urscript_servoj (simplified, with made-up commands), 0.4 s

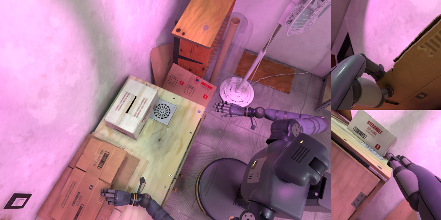R joints -58 36 21 127 127 -8 -91, 336 -332 793, 57 16 -81, 78 22 59, 29, tips 55 104 74, 27 143 97, 4 153 102, -18 145 98, -40 123 85. L joints 36 38 -43 66 -87 -51 133, 737 416 937, 92 35 -18, -17 -6 -98, 0, tips 16 -41 123, 23 -55 125, 6 -57 123, -10 -43 56, -22 -42 51. Torso joints 649. Base. Camera 438 310 2161, 17 -34 -93, -89 -45 0
right: servoj([-1.0125, 0.6314, 0.3656, 2.2097, 2.2236, -0.1459, -1.5948])
right: rq_move(177)
right: set_thumb([0.055, 0.104, 0.074])
right: set_index([0.027, 0.143, 0.097])
right: set_middle([0.004, 0.153, 0.102])
right: set_ring([-0.018, 0.145, 0.098])
right: set_little([-0.040, 0.123, 0.085])
left: servoj([0.6217, 0.6627, -0.7590, 1.1570, -1.5217, -0.8881, 2.3165])
left: rq_move(255)
left: set_thumb([0.016, -0.041, 0.123])
left: set_index([0.023, -0.055, 0.125])
left: set_middle([0.006, -0.057, 0.123])
left: set_ring([-0.010, -0.043, 0.056])
left: set_little([-0.022, -0.042, 0.051])
set_torso([0.649])
set_base([0.000, 0.000, 0.0000])

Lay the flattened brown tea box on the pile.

right: servoj([-1.0153, 0.6328, 0.3676, 2.2126, 2.2241, -0.1442, -1.5936])
right: rq_move(178)
right: set_little([-0.040, 0.123, 0.084])
left: servoj([0.5385, 0.7210, -0.7381, 1.2857, -1.2474, -0.7621, 2.0352])
left: set_thumb([0.018, -0.046, 0.122])
left: set_index([0.023, -0.052, 0.124])
left: set_middle([0.005, -0.053, 0.121])
left: set_ring([-0.011, -0.043, 0.055])
left: set_little([-0.021, -0.042, 0.051])
set_torso([0.648])
set_base([0.000, 0.000, 0.0001])
